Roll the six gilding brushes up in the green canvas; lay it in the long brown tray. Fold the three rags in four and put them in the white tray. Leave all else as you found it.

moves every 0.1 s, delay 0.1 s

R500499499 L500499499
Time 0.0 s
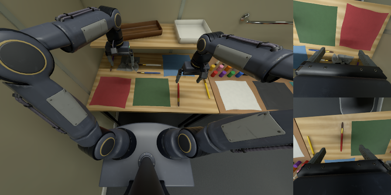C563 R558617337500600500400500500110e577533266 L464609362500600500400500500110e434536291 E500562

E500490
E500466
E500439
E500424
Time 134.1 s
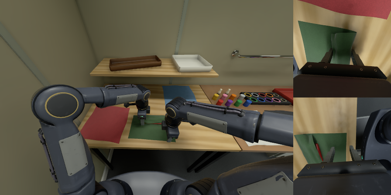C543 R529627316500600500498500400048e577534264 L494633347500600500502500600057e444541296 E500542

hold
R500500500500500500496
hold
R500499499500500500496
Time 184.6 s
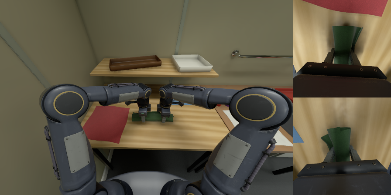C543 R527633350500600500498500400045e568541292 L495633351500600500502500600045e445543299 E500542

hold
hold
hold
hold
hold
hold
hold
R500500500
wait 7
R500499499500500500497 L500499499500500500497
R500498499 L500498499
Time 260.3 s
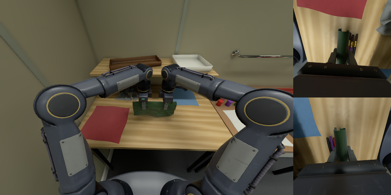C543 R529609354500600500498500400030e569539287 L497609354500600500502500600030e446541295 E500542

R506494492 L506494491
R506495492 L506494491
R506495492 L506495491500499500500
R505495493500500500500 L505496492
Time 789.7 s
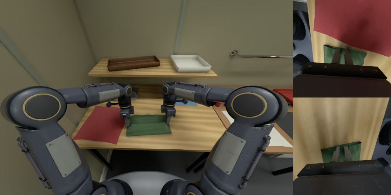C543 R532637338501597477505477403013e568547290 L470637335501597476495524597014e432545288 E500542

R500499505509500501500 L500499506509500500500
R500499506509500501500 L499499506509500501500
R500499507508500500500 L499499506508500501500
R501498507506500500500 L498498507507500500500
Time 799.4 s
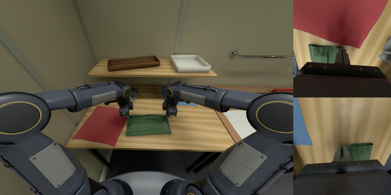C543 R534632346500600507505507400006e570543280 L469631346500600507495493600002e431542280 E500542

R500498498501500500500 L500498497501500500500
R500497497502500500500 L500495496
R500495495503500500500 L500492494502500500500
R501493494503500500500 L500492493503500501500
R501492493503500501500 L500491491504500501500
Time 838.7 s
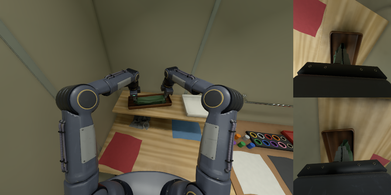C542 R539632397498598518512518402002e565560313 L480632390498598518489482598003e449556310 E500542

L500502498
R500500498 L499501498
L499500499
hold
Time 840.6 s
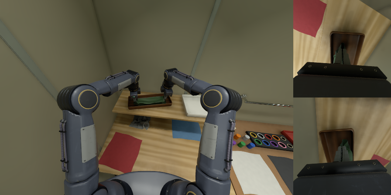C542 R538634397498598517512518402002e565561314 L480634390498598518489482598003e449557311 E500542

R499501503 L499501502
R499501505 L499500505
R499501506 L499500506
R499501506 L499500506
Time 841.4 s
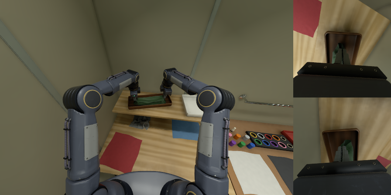C542 R538635401498598518512518402002e564564317 L480635394498598517489482598003e450560314 E500542

R499501505 L499501505502500500500
R499501505502500500500 L499501505503500500500
R499501505503500501500 L499502505503500500500
R499502504504500501500 L499502504503500501500
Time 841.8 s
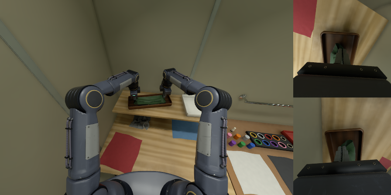C542 R537636405497598520512521403002e563565319 L479636398498598521489479597003e450561315 E500542

R499502504504500500500 L499502504504500501500
R499502504504500500500 L500502504504500500500
R499502504503500500500 L499502504503500500500
R500502504503500500500 L499502504503500500500
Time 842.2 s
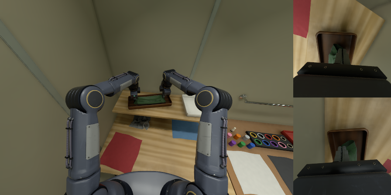C542 R537638407497597526512526404002e563565318 L479638400497597525489475596003e451561315 E500542

R500502503503500501500 L499502503503500500500
R500502502 L499501502
R499500501501500500500 L500500501502500500500
R499500500501500500500
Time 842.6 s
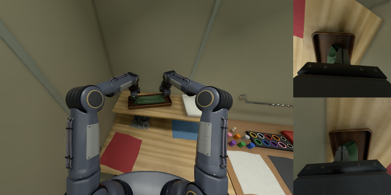C542 R537639408496596528511529405002e563565319 L479639401497596528489472595003e451561315 E500542

hold
L500499499
R500499499
hold
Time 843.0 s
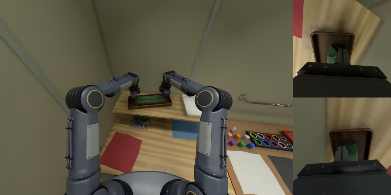C542 R537639409496596529511529405002e563565319 L479639402497596529489471595003e451561315 E500542

hold
R500500500501500500500 L500500500501500500500
R500500501502500500500 L499500501502500501500
R499501502503500500500 L499501502503500501500
R499502503505500501500 L500502502504500500500
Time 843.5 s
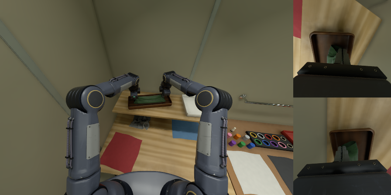C542 R537639409496595531511531406002e563565318 L479639402496595530489469595003e451561315 E500542

R499503503505500501500 L499503502505500500500
R500503502505500500500 L499503503505500501500
R500503502504500500500 L499504503504500501500
R500503502504500500500 L500504502504500500500
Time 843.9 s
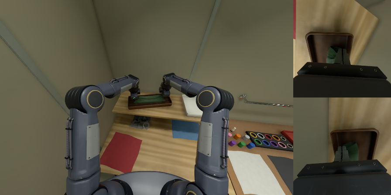C542 R536641411495593537511537408002e564564318 L478641404496593536490463592003e452560314 E500542

R500503501503500501500 L500503501503500500500
R499502501503500501500 L499502500503499500500
R499502500 L499502500
R500502500502500500500 L500502500502500501500
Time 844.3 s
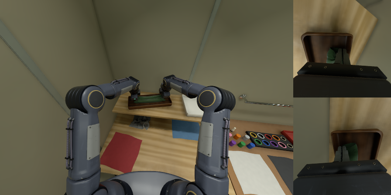C542 R536642412495591541511541409002e565564317 L478642405495591541489459591003e452559314 E500542

R500501500
L500501499
hold
hold
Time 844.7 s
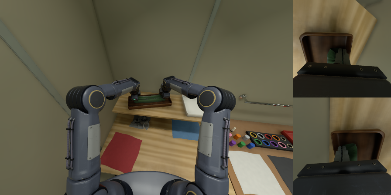C542 R536643412494591542511542410002e565564317 L478643405495591542490458590003e452559314 E500542

hold
R500500499500500500510 L500500499500500500510
hold
hold
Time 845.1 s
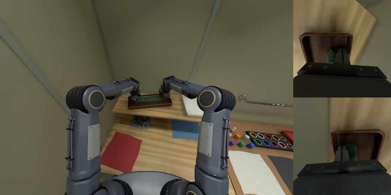C542 R537643412494591542511542410002e565564317 L478643405495591542489458590003e452560314 E500542

hold
hold
L500499499500500500497
hold
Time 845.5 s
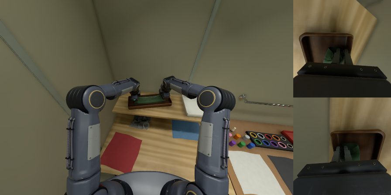C542 R537643412494591542511542410012e565564317 L478643405495591542490458590013e453560314 E500542

hold
hold
hold
hold
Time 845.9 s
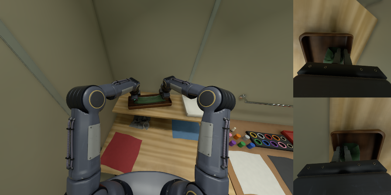C542 R537643412494591542511542410012e565564317 L478643405495591541490458590009e453560314 E500542

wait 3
L500499498501500500503
hold
L500499499500500500500
L499499499
hold
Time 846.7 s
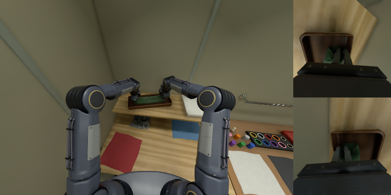C542 R537643412494591542511542410012e565564317 L478643405495591542489458590012e453559314 E500542

R499499498
L500499499
hold
R500499499
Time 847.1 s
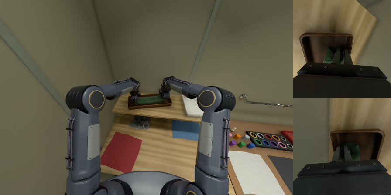C542 R536643412494591542511542410012e564564317 L478643405495591542489458590012e453559314 E500542

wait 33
R501498499 L499498499
R502496499 L498496498
R503495498499500500500 L497495497499500499500
R503494498 L497494497
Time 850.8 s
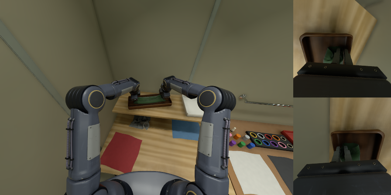C542 R537642412494591542511542410012e565564317 L478642405495591542489458590012e452559313 E500542

R504493498499500499500 L496493497499500500500
R505492497498500499500 L495492496498500500500
R506491496498500500500 L494491495
R507491496498500500500 L493491494498500500500
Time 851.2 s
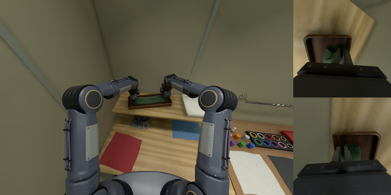C542 R539640411495592539511540409012e566563316 L476639404495592539489460591012e450558312 E500542

R508490495498500500500 L493491493498500500500
R508490494497500500500 L493490493497500499500
R508490493496500499500 L494490491495500499500
R507491493495500499500 L494491491495500499500
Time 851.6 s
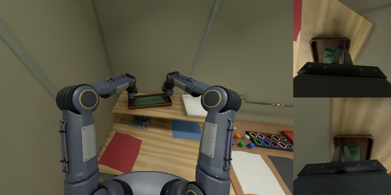C542 R542636410495593536511536407012e567562315 L473636401496593536489464593012e447557311 E500542

R507492493495500500500 L494492491495500500500
R507494492496500500500 L495493492496500500500
R506494493497500499500 L496495492497500500500
R503495495498500499500 L497496494498500500500
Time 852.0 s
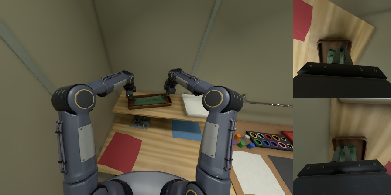C542 R546633407496595529511530405012e568562315 L471633398497596529489471595012e446556310 E500542

R502497497498500500500 L498497496
R501499498499500500500
hold
hold
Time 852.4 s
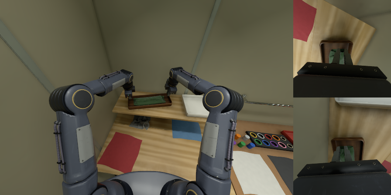C542 R546632406496596527511527405012e568562315 L470632397497596528489472595012e445556309 E500542

hold
R500499499500500500540 L500499498500500500540
R500499499500500500540 L500499498500500500540
R499499499500500500540 L500499499500500500540
R499499498500500500540 L500500499500500500540
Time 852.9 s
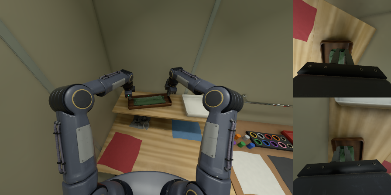C542 R546632406496596527511527404012e568562315 L470632397496596528489472595032e445556309 E500542

R500499498500500500540 L500500499500500500540
R500499499500500500540 L500499499500500500539
R500499499500500500540
R500499499500500500532
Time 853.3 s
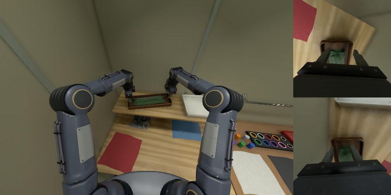C542 R546632406496596527511527404060e568562315 L470632397496596528489472595082e445556309 E500542

hold
hold
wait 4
L504499499498500499497
L509499499497500499500
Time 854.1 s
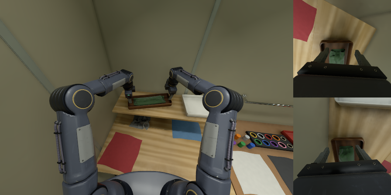C542 R546632406496596527511527404085e568562315 L471632397497596527489472595085e446556310 E500542

L516499500495500499500
L521498500493500499500
L524499501492500499500
L525499502492500499500
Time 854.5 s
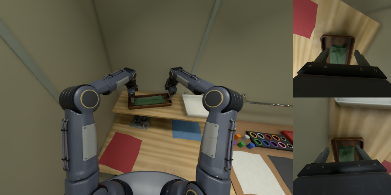C542 R546632406496596527511527404085e568562315 L478632397498598519489481598082e451561315 E500542

L526499501493500499500
L526499501495500500500
L526500501496499500500
L528501501497500499500
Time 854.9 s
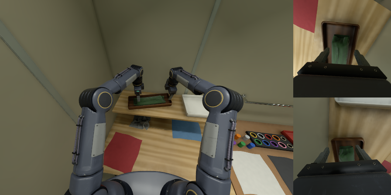C542 R546632406496596527511527404085e568562315 L489632399499600509488491599082e460569321 E500542

L527501502497500499500
L526501502497500500500
L524502502497500500500
L521502501497500499500
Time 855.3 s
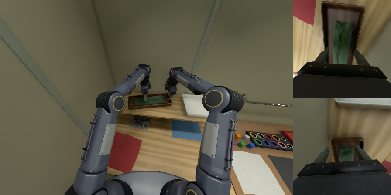C542 R546632406496596527511527404085e568562315 L501632400499600504488496599082e470579326 E500542

L518502501497500499500
L513503500498500500500
L508505498499500500500
L505506498
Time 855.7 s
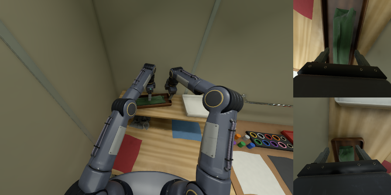C542 R546632406496596527511527404085e568562315 L508634401500600500488500599082e479591330 E500542

L503506498
L503508498
L501506498
L500505498
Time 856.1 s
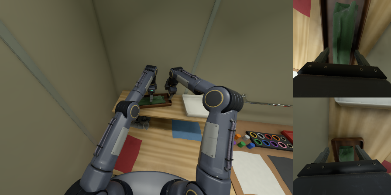C542 R546632406496596527511527404085e568562315 L510637401500600500488500599082e480593330 E500542

L499503498
L499503498
hold
hold
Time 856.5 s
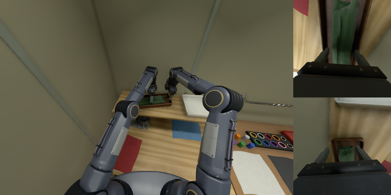C542 R546632406496596527511527404085e568562315 L510638401500600500488500599082e479592330 E500542

hold
hold
L499501497
L499502497
L498504497
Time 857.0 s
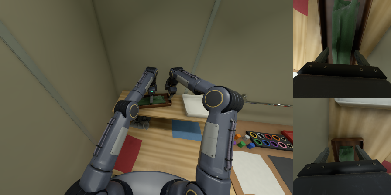C542 R546632406496596527511527404085e568562315 L510639401500600500488500599082e479591330 E500542

L498506497
L498506497
L499506497
L499506497
